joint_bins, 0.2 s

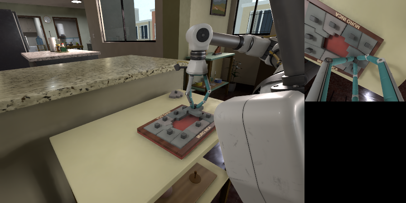R joints 131 66 -90 121 -75 100 -40, 476 -232 813, 0 0 -100, 11 -99 0, 13, tips 0 -10 199, 12 7 199, -13 8 199. Torso joints 93. Base. Camera 82 280 1104, 75 -53 -39, -59 -80 -4

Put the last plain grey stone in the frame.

126 128 128 129 126 127 128 0 128 128 128 127 128 128 128 128 128 128 128 128 128
